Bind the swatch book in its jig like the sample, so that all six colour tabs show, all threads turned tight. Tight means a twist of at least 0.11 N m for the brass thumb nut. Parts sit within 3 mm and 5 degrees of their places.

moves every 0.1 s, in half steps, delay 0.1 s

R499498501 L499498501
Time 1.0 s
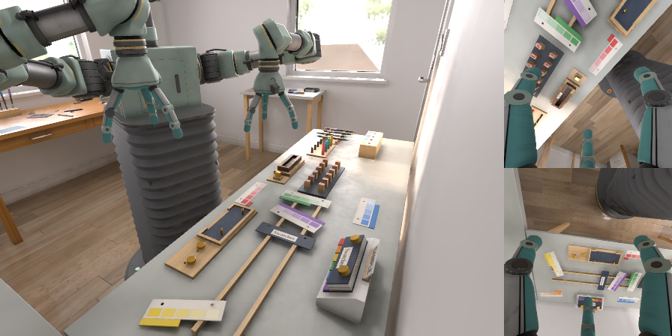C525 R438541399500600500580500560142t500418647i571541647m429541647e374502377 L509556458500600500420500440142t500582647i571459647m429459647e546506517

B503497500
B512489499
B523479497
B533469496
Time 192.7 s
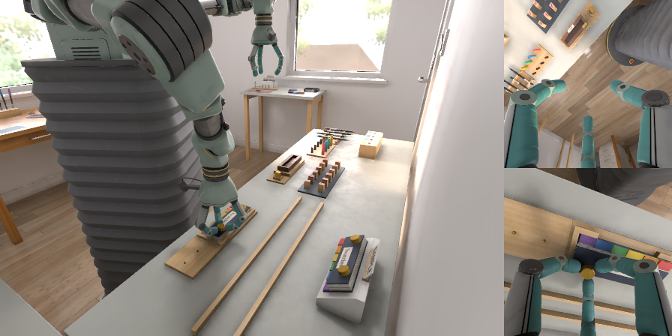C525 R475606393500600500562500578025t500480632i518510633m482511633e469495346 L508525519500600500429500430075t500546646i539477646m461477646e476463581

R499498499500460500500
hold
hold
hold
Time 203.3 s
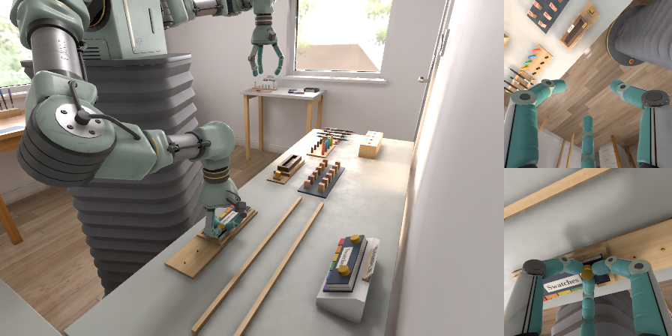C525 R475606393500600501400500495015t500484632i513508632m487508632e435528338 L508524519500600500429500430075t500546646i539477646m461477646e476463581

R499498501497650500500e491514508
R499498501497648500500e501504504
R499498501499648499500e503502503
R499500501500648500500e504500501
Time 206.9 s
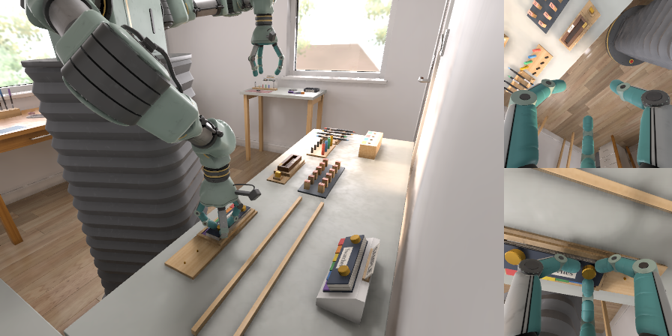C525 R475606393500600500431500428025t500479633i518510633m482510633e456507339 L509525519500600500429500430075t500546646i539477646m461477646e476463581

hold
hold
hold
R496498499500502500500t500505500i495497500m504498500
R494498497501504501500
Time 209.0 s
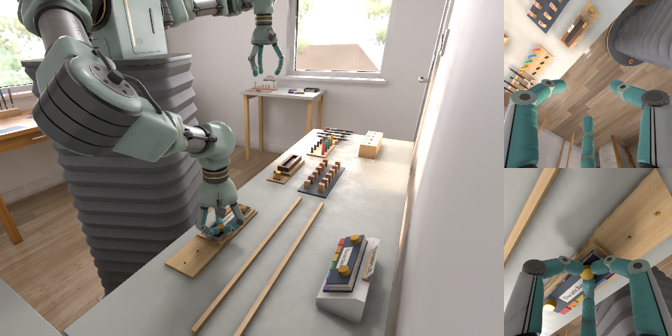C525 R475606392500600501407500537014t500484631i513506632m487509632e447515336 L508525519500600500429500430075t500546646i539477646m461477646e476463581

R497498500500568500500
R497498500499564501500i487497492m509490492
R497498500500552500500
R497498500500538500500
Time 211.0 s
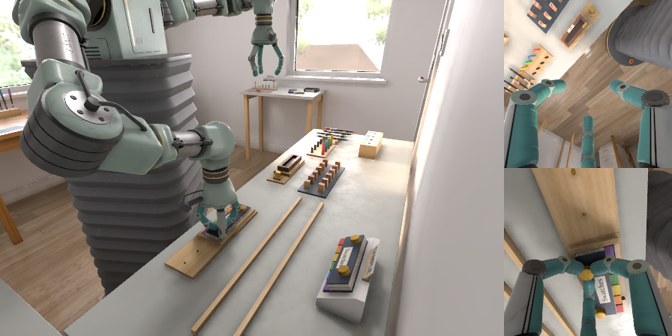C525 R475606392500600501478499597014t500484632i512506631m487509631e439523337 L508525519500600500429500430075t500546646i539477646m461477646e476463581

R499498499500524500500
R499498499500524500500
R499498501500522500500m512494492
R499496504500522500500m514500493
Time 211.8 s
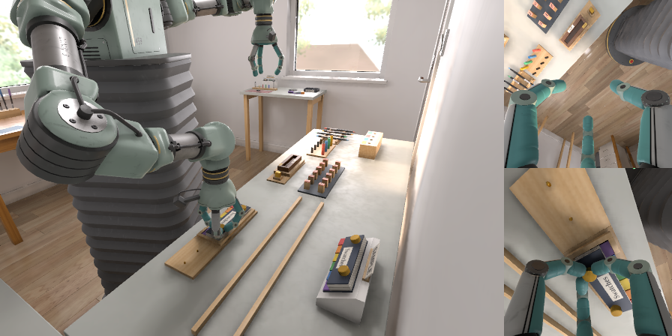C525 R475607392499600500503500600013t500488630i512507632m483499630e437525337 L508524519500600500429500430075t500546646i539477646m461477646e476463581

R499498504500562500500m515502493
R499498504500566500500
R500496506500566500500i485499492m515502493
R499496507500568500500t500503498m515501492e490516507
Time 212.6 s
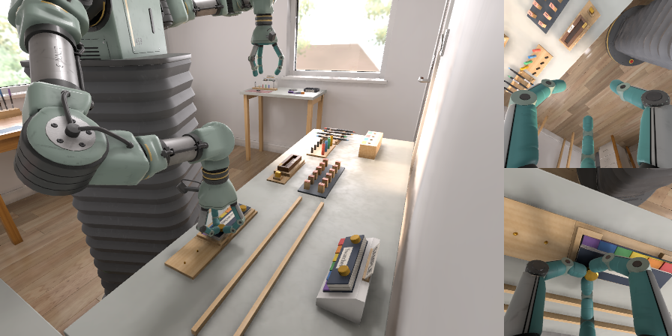C525 R475607392499600500572500570012t500489629i515502631m486507632e432530339 L508525519500600500429500430075t500546646i539477646m461477646e476463581

Ri482504491m514495491
Rt500501499i482505491
Rm514494490
Rt500501500i487502493m511495493
R501496504501498499500t500501500i496501498m504498498
R501494504501494499500t500499500i501500500m500500501
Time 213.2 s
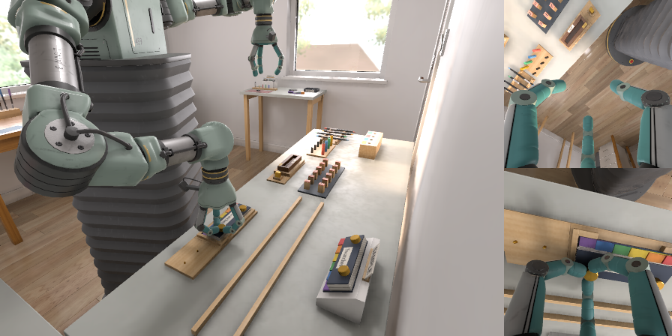C525 R475607392500600500576501565013t500488629i514501631m485508632e431531339 L508524519500600500429500430075t500546646i539477646m461477646e476463581

R500494503501480499500t500498499i502502500m499501500
R499496504500458500500t500497500i502503500m498502500
R499496504500426500500t500497500i502503500m498502500e527476493
R499498501501398501500t500497500m498502500
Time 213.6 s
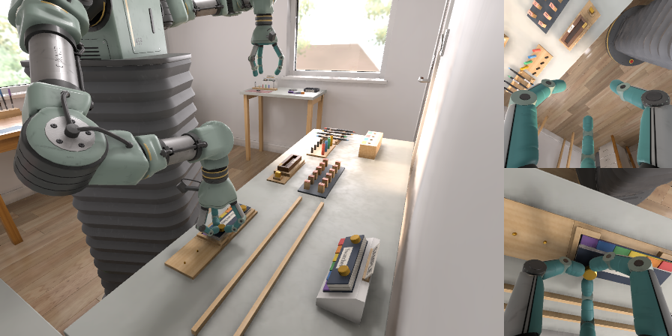C525 R475606392500600500569500572017t500486629i517501631m483508632e432531339 L508525519500600500429500430075t500546646i539477646m461477646e476463581

R500496500501378501500
R499498499500372500500
R497498500501370499500t500498501i501503500m501500500
R497498500501370499500t500498502i500505501e537464495
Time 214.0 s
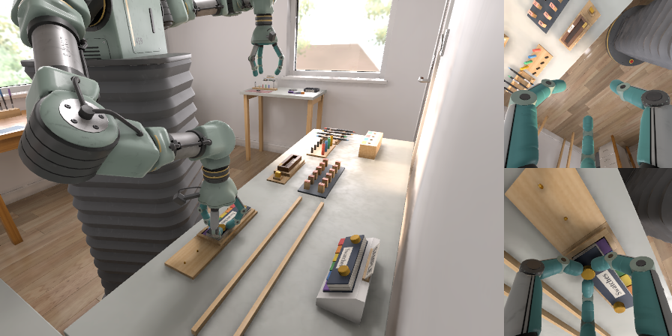C525 R475606392500600500502500600022t500483629i518503632m481510632e437525337 L509525519500600500429500430075t500546646i539477646m461477646e476463581

R497496500500370500500t500498502i500505501
R499496499500370500500t500498502i500504501
R499496499500372500500
R499498499500376500500i500502500
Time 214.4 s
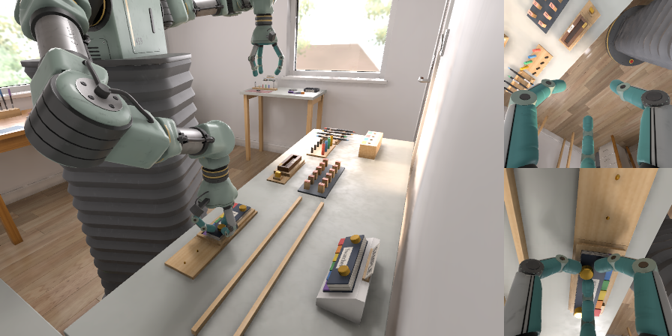C525 R475606392500600500439500579023t500481631i518508632m482510632e443519336 L508525519500600500429500430075t500546646i539477646m461477646e476463581

R497498500500394500500
R499498501500420500500e528476503
R499498501500452500500
hold
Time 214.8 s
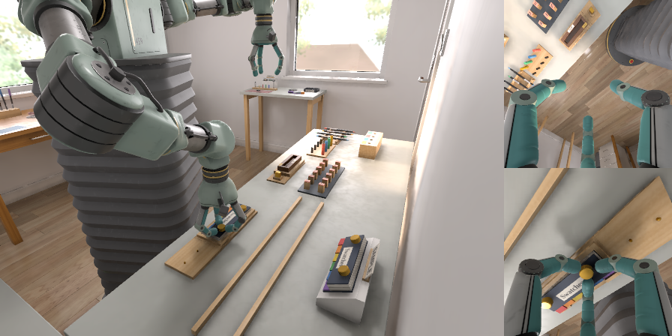C525 R475606392500600500402500522025t500480632i518510632m482510632e447515336 L508525519500600500429500430075t500546646i539477646m461477646e476463581

hold
hold
hold
R499496501500502500500t500505500i496498500m504498500
R499498501500506500500
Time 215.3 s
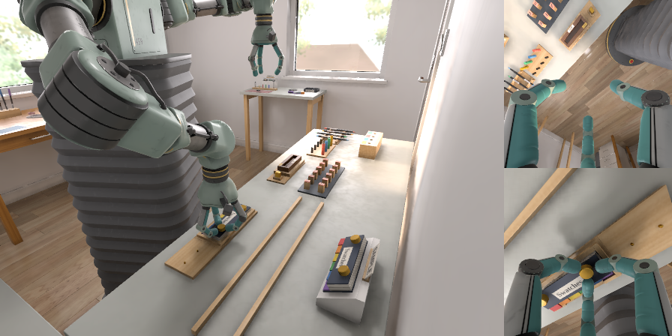C525 R475606392500600500401500516024t500480632i518510632m483510632e449513337 L508525519500600500429500430075t500546646i539477646m461477646e476463581

R500498503500512500500i496498500m504498500
R499500501500520500500t500498500i496498500m504497500
R497500500500536500500t500499500i499500500m500499500
R497500500500552500500t500503498i495497497m505497497
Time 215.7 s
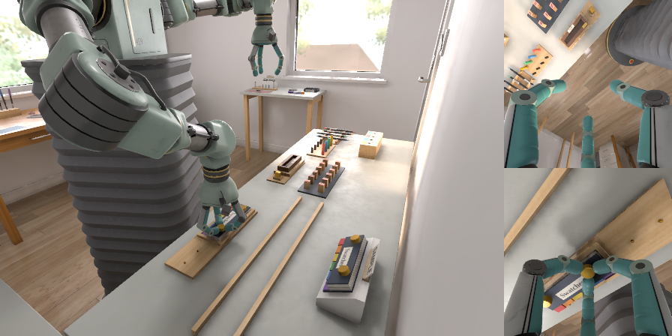C525 R475606393500600500403500524018t500482633i514508633m486508633e449514337 L508525519500600500429500430075t500546646i539477646m461477646e476463581

R497500500500562500500t500509495i490495493m509495493
R497500500500566500500t500511493i487492490m512493490
R497498500500566500500t500510494i488493491m511492491
R497498500500568500500t500507496i490496493m508492494
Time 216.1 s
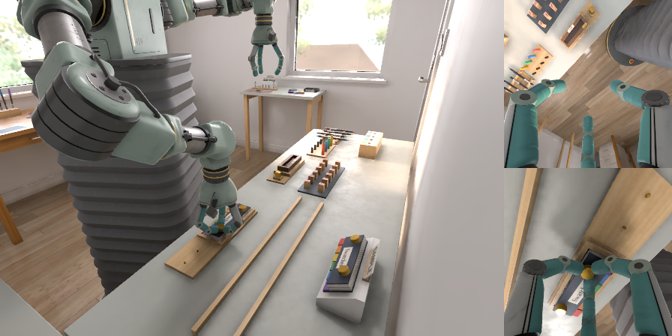C525 R475607393500600500418500557014t500484632i514506632m488509631e446517337 L508525519500600500429500430075t500546646i539477646m461477646e476463581

R497496500500568500500t500508495i488496492m508490493
R497496500500566500500t500509495i487497492e487512501
R499496501500552500500t500508496i489499494m506489494
R499498501500538500500t500508495i488499493m507488493
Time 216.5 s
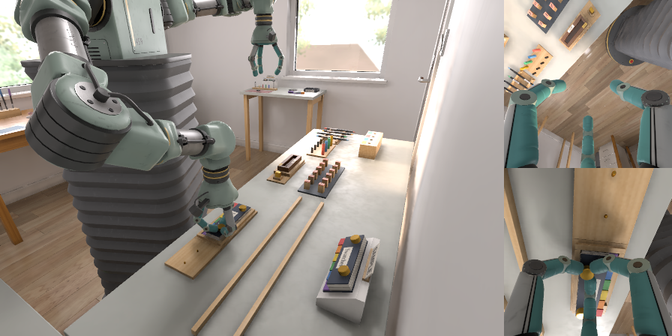C525 R475606393500600501446499584014t500484632i514504631m489511631e442520337 L508524519500600500429500430075t500546646i539477646m461477646e476463581

R499498501500528500500t500509495i487500493m507487492
R499498501499524499500t500509494
R499496501499522499500m507486492
R499496501500522500500
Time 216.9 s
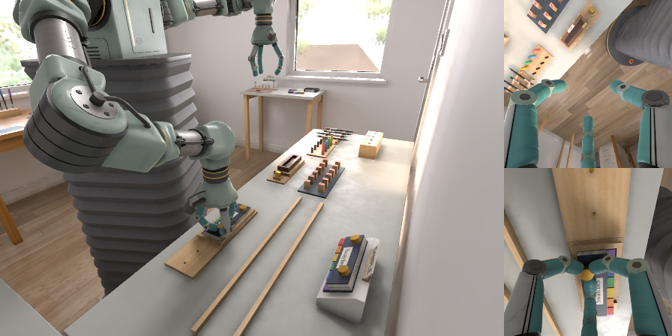C525 R475606393500600500461500592014t500484632i513503631m489511631e441521337 L508525519500600500429500430075t500546646i539477646m461477646e476463581

R500496500500522500500i488502493m507485491
R500498500500524500500
R500498500500524500500i488502494m507484491
R500498500500524500500
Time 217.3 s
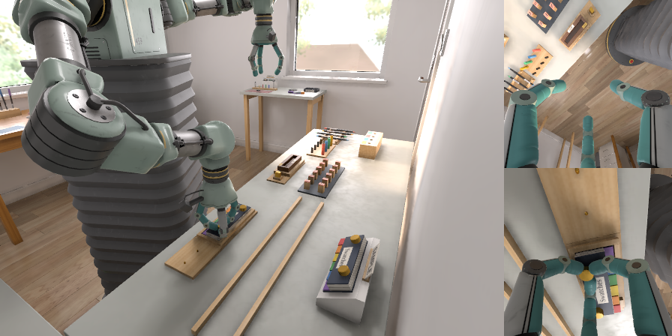C525 R475606393500600500474500596013t500484632i512504631m489511631e440522337 L508525519500600500429500430075t500546646i539477646m461477646e476463581

R500498500500522500500
R499498499500522500500i490499494m506483491
R499498499500522500500
R499498499500524500500
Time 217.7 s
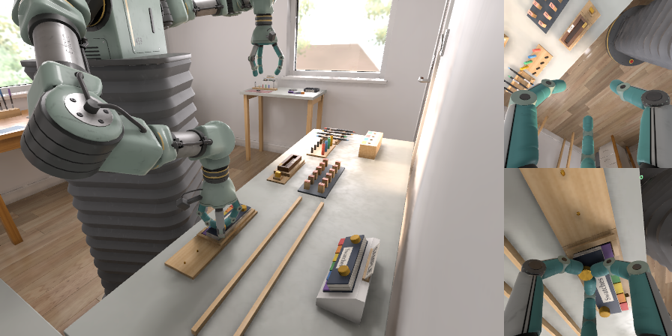C525 R475606393500600501486499599013t500483632i510507631m489510631e439524337 L508525519500600500429500430075t500546646i539477646m461477646e476463581

R497498500500498500500i492498495
hold
Ri494498496
hold
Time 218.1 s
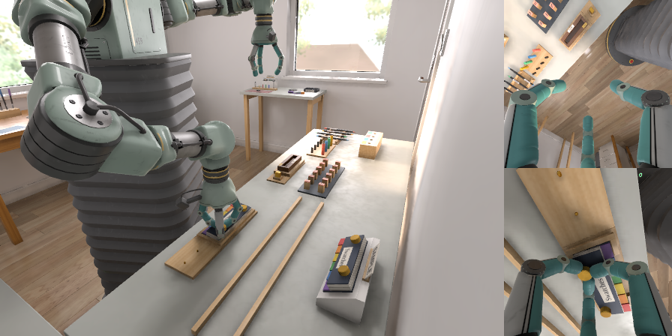C525 R475606393500600500488500599013t500483632i508507630m487509631e438524337 L508525519500600500429500430075t500546646i539477646m461477646e476463581

hold
R499496499t500509494i496498497m508489493
R499496499500496500500t500503498i498499499m503495498
R499494499500480500500t500499500i501500500m499500500
R497496500500458500500t500498500i502501500m498501500
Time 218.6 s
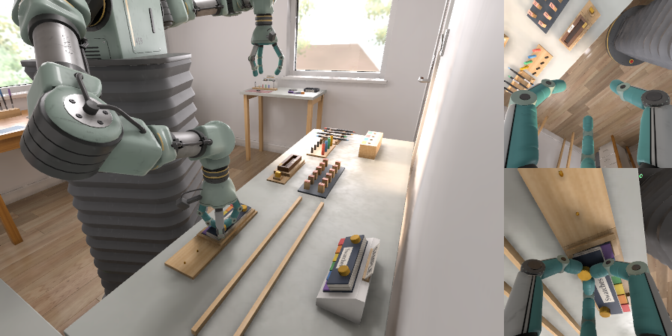C525 R475606393500600500486500599014t500482632i508507630m487509632e439524337 L508525519500600500429500430075t500546646i539477646m461477646e476463581

R499496501500426500500t500497500i503502500m497501500
R500498500501398499500
R500498500501380499500e535466499
R499498499500372500500t500500499
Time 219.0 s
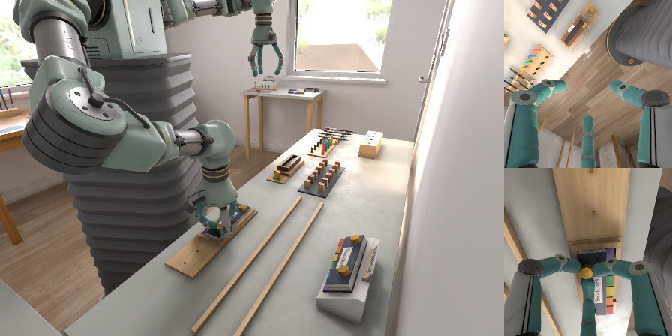C525 R475606393500600500452500587020t500479633i512509631m484510632e441521337 L508525519500600500429500430075t500546646i539477646m461477646e476463581

R499496499500372500500t500501500i500500499
R499496499500370500500
R499498499500370500500i500499499
R499498501500370500500e541464507
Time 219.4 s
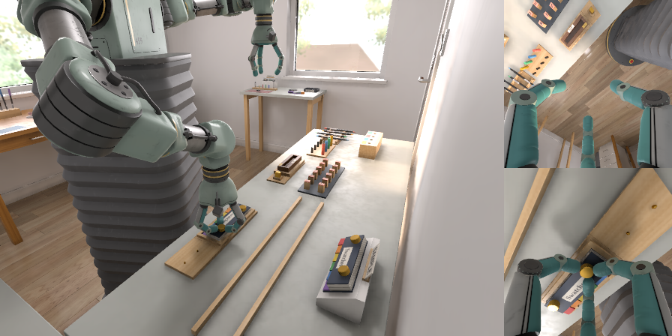C525 R475606393500600500405500530021t500479632i512510630m484510632e447515337 L508525519500600500429500430075t500546646i539477646m461477646e476463581

R499498501500370500500
R500496500500374500500i500498499
R499496499500394500500e535466510
R500498500500420500500
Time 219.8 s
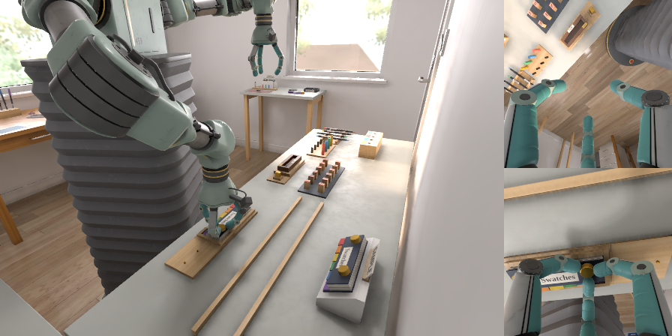C525 R475606393500600500410500456021t500480633i512510630m484510632e453509338 L508525519500600500429500430075t500546646i539477646m461477646e476463581

R497498500500454500500i499498499
hold
hold
hold
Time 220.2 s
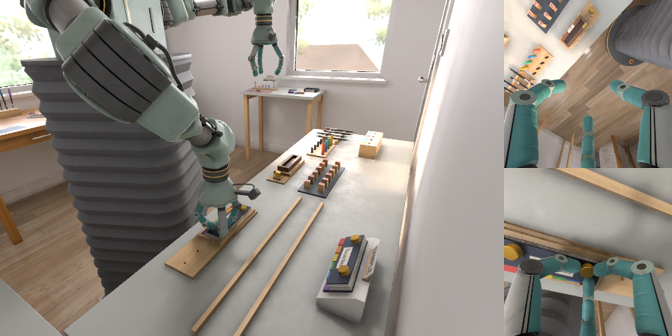C525 R475606392500600500432500427021t500480633i513510630m484510632e457506339 L508525519500600500429500430075t500546646i539477646m461477646e476463581

R499498501t500505500i504499502m503498500
R500498500501504501500i504500503m503497501
R500500500500512500500t500505500m503497501
R497500500500520500500t500499499m504497500
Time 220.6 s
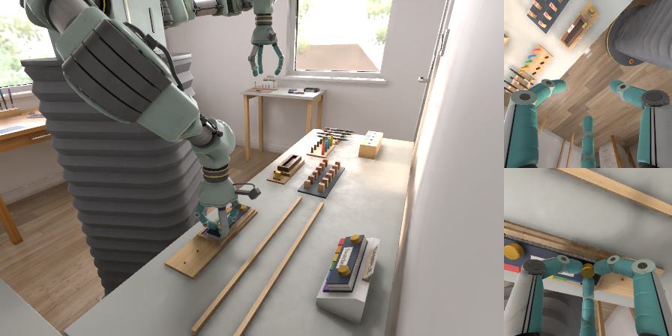C525 R475606393500600500432500427019t500483633i516509632m486509633e457506339 L508525519500600500429500430075t500546646i539477646m461477646e476463581

R497500500500536500500t500502499i497498499m503498498
R497500500500552500500t500506496i492495495m508495494
R499500499500562500500t500510495i488493492m511494491
R499500499500566500500t500507496i491495494m508495493
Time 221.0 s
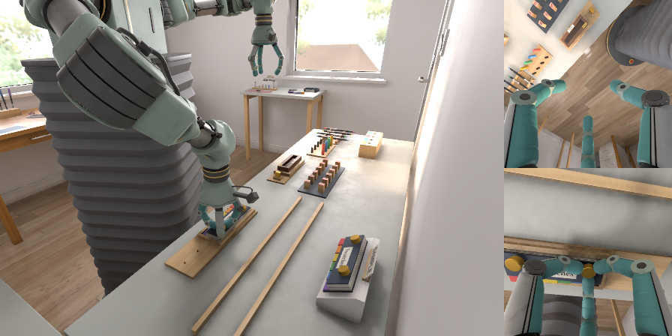C525 R475606393500600500417500444016t500484632i515508632m488508632e455508338 L508525519500600500429500430075t500546646i539477646m461477646e476463581

R499498499500568500500
R497498500500568500500t500507496i489496494m507492494e484516496
R496498499500568500500t500508495i488496493m508490493
R497498500500564500500t500509494i487497492m509488491
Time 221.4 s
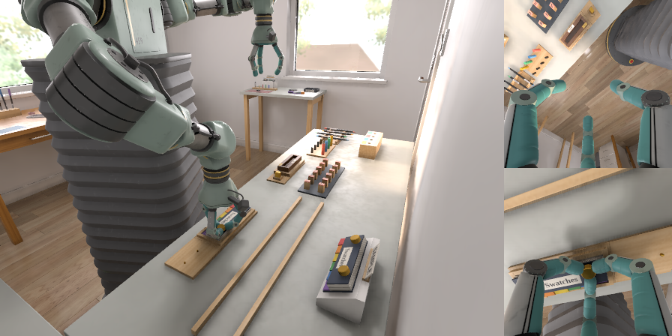C525 R475607393500600500402500481015t500485632i515506631m490510631e451511337 L508525519500600500429500430075t500546646i539477646m461477646e476463581

R497498500500554500500i486498492
R496498499500540500500i486499492
R497496500499528499500i486500492
R497496500499524499500m508487491
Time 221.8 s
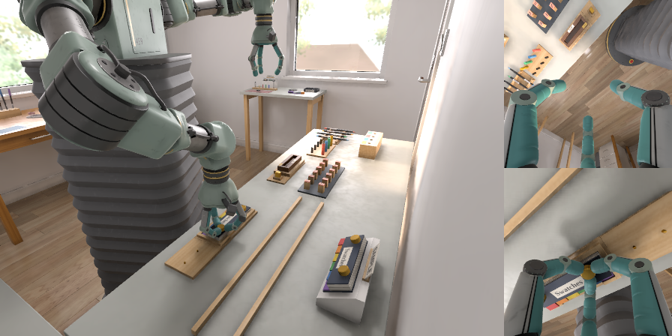C525 R475607393500600501401500511014t500485632i515505631m490510631e449514337 L508525519500600500429500430075t500546646i539477646m461477646e476463581

R497496500500522500500
R497496500500522500500
R497498500500500500500i486501493m507485491
hold
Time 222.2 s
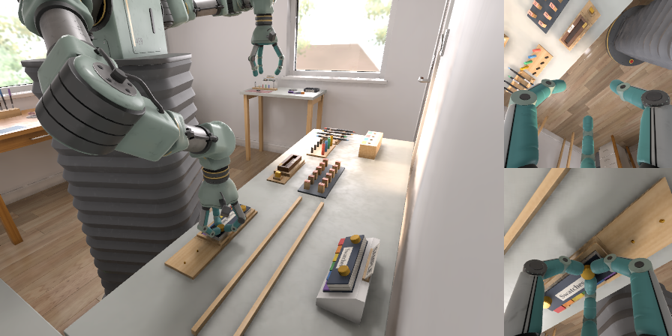C525 R475607393500600500403500524014t500485632i515504631m490510631e447515337 L509525519500600500429500430075t500546646i539477646m461477646e476463581

hold
hold
Ri487501493m507484491
Rt500509495i489498494m508488492
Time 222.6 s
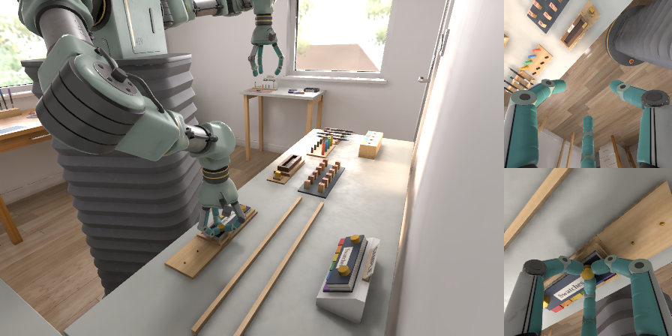C525 R475607393500600500402500519014t500484632i514506631m489510631e448515337 L508525519500600500429500430075t500546646i539477646m461477646e476463581

Rt500504498i495499498m504495497
Rt500499500i501498500m501502500
Rt500498500i503498500m500503500
R499498499t500497500i503499500m499504500
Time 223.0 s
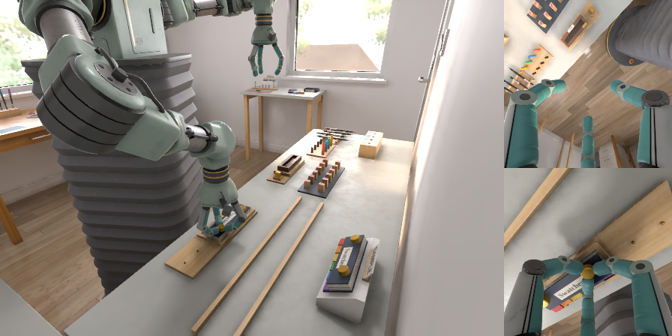C525 R475607393500600500402500519016t500483632i514509632m487507632e448515337 L508525519500600500429500430075t500546646i539477646m461477646e476463581

Rt500497499i504500499m498504499
Rt500491501i509504500m491507500
Rt500485503i516509506m483509505
Rt500483507i515510508m483508508
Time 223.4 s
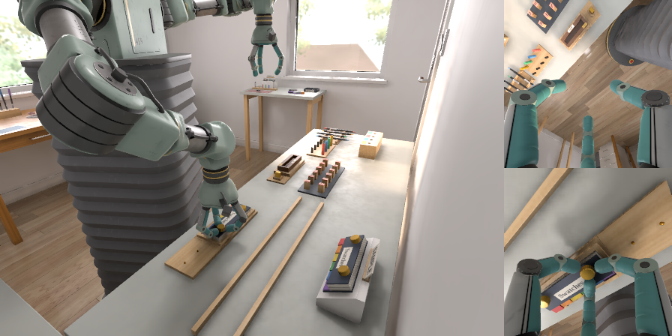C525 R475607393500600500402500519029t500477632i520510631m483513631e448515337 L508525519500600500429500430075t500546646i539477646m461477646e476463581

Rt500489506m487505507
Ri510507507m489504507
Rt500498502i510507506m489504506
Rt500497502i505503503m488505506
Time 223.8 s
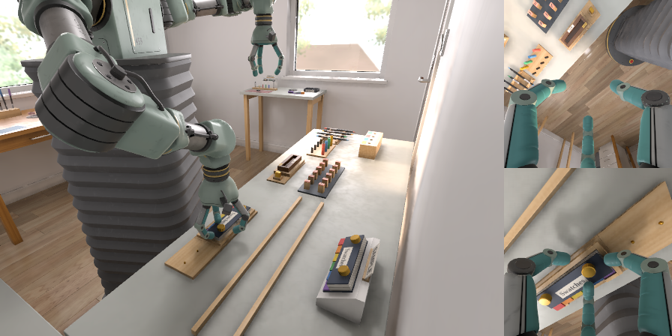C525 R475606393500600500402500519054t500463639i532518639m473516636e448514336 L508525519500600500429500430075t500546646i539477646m461477646e476463581

Rt500499500i500500499m487505506
Rt500499500i498499498m486506506
Rt500501499i498499499m485507507
Rm484507507
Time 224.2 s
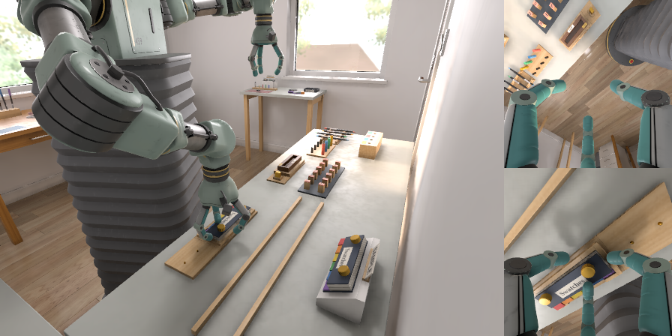C525 R475605392500600501402500519057t500461640i534519640m472516637e447514336 L508525519500600500429500430075t500546646i539477646m461477646e476463581

Rm483508507
R496506501m482508506
R496504501m481509506
R496498504m480509506
R496492504m480509505
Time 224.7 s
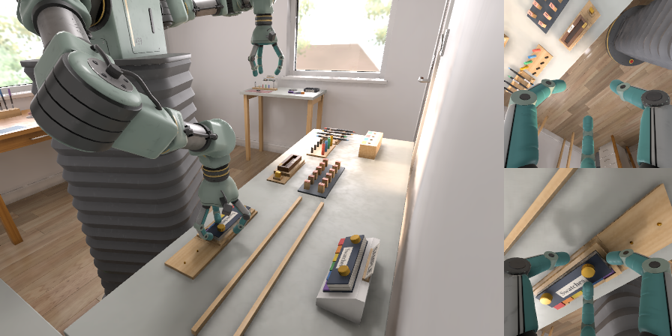C525 R475605392500600501402500519058t500462639i533519640m470517639e447514336 L508525519500600500429500430075t500546646i539477646m461477646e476463581

R494484503
R497478500
R501468496m504499499
R510442493m513495497
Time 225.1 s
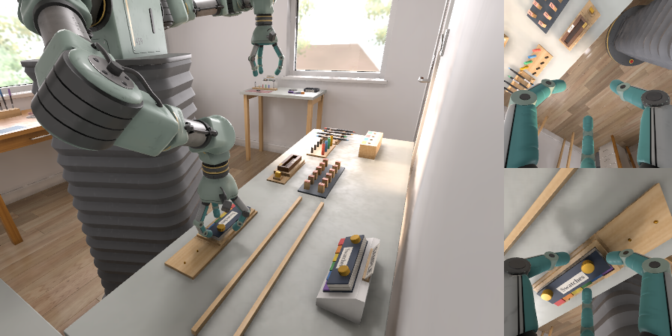C525 R475603393500600501402500519071t500462639i533519640m452525644e448513336 L509525519500600500429500430075t500546646i539477646m461477646e476463581

R519412487m514494496
R526386486m510495497
R528376483
R523394486
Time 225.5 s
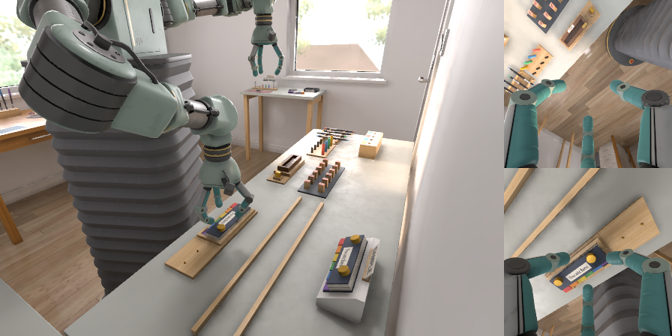C525 R478590391500600500402500520062t500462639i533519640m465520640e448506332 L508524519500600500429500430075t500546646i539477646m461477646e476463581

R514424489e509448489
R506458494e507470496
hold
hold
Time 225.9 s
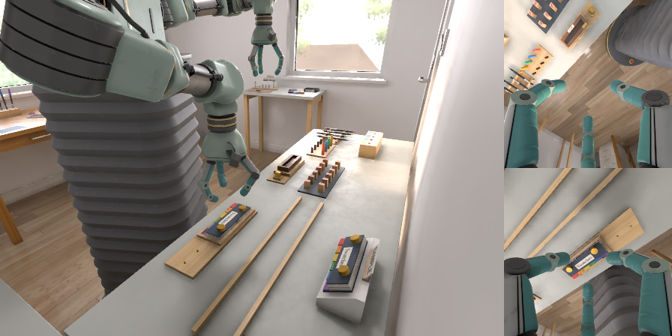C525 R481576389500600500402500519060t500462639i533519640m467519640e449496330 L508525519500600500429500430075t500546646i539477646m461477646e476463581

hold
hold
hold
hold
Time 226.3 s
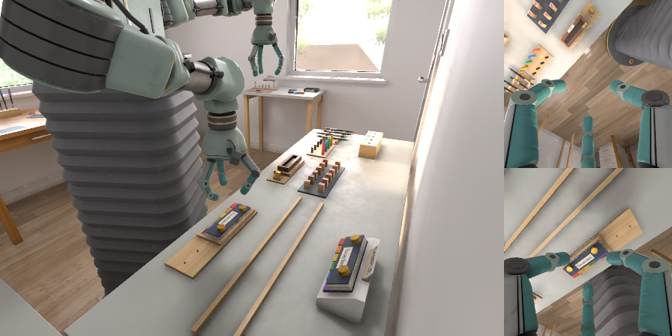C525 R481575389500600500402500519060t500462639i533519640m467519640e449496330 L508525519500600500429500430075t500546646i539477646m461477646e476463581

hold
hold
hold
hold
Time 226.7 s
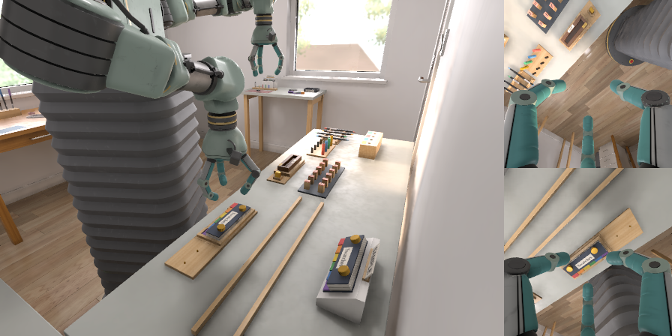C525 R481575389500600500402500519060t500462639i533519640m467519640e449496330 L508525519500600500429500430075t500546646i539477646m461477646e476463581

done
